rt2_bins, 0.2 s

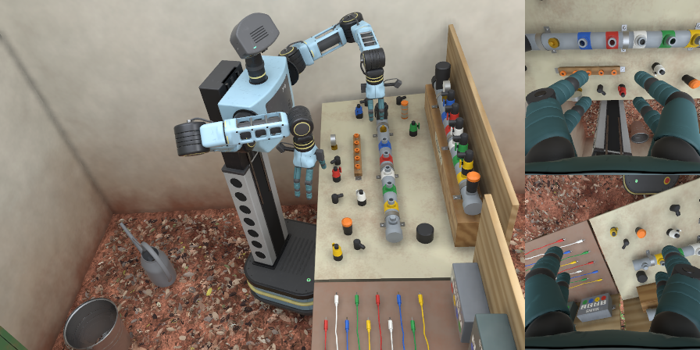R 351 -319 389, 0 0 -100, 0 100 0, 112, tips 19 -66 131, 19 66 131, -19 66 131, -19 -66 131. L 424 152 301, 0 -1 -100, 28 -96 1, 53, tips 19 33 131, 19 -36 132, -19 -36 132, -19 36 132. Base. Camera 828 -1234 1380, -43 61 -67, 89 41 -20

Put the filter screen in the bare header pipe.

0 128 128 128 128 128 128 0 128 128 128 128 128 128 128 128 128 128 128 128 130 160 114 129 129 139 171 128 127 128 128 133 128 128 133 128 128 123 128 128 128 128
